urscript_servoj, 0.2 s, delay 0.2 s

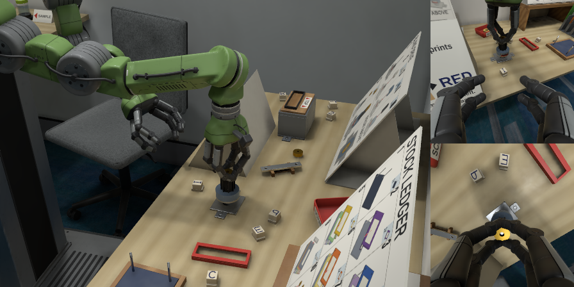R joints -3 31 32 38 136 125 -89, 639 -171 89, -1 0 -100, -68 -74 0, 0, tips 19 -4 144, 18 3 144, -18 4 144, -18 -3 145. L joints -43 -28 30 105 147 63 -88, 458 -77 103, 73 -37 -58, -46 -89 0, 59, tips 18 38 147, 18 -38 147, -18 -38 146, -18 37 146. Torso joints 725. Base. Camera 896 -1098 741, -25 82 -51, 96 27 -3
servoj([-0.0469, 0.5374, 0.5585, 0.6573, 2.3744, 2.1888, -1.5495]) # right
rq_move(255) # right
set_thumb([0.019, -0.004, 0.144]) # right
set_index([0.018, 0.003, 0.144]) # right
set_middle([-0.018, 0.004, 0.144]) # right
set_ring([-0.018, -0.003, 0.145]) # right
servoj([-0.7509, -0.4953, 0.5236, 1.8292, 2.5647, 1.0967, -1.5393]) # left
rq_move(135) # left
set_thumb([0.018, 0.038, 0.147]) # left
set_index([0.018, -0.038, 0.147]) # left
set_middle([-0.018, -0.038, 0.146]) # left
set_ring([-0.018, 0.037, 0.146]) # left
set_torso([0.725])
set_base([0.000, 0.000, 0.0000])

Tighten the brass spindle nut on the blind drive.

servoj([-0.0452, 0.5688, 0.4470, 0.7747, 2.3406, 2.2409, -0.6614]) # right
set_thumb([0.019, 0.005, 0.140]) # right
set_index([0.018, -0.012, 0.137]) # right
set_middle([-0.018, -0.011, 0.136]) # right
set_ring([-0.018, 0.013, 0.136]) # right
servoj([-0.7518, -0.4948, 0.5234, 1.8286, 2.5637, 1.0967, -1.5383]) # left
rq_move(134) # left
set_ring([-0.018, 0.038, 0.146]) # left
